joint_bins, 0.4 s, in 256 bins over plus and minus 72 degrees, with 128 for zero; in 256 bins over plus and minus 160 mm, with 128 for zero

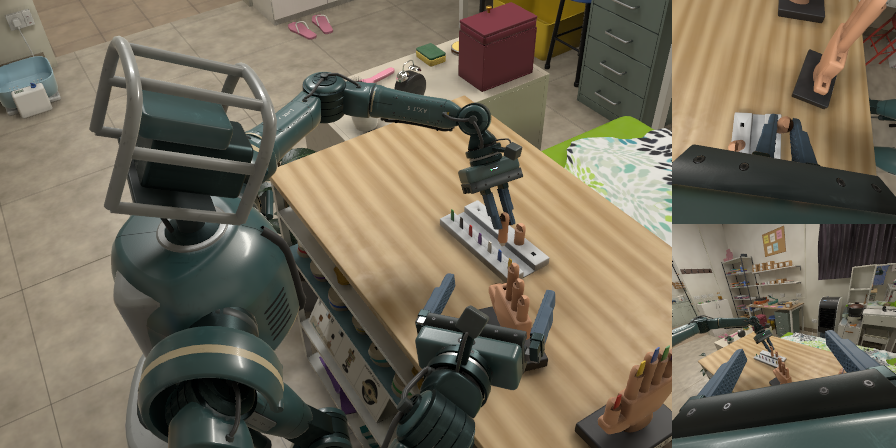R joints 50 85 -23 125 -40 34 -40, 411 -196 1241, 50 86 -7, 86 -49 13, 110. L joints 86 58 -92 80 -60 63 -61, 553 270 926, 18 -57 -80, -96 -29 -1, 18. Torso joints 362. Base. Camera 242 -760 1878, -1 75 -66, 99 -7 -10

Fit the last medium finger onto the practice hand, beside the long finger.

128 128 128 128 128 128 128 255 138 122 126 145 127 128 142 1 128 128 128 128
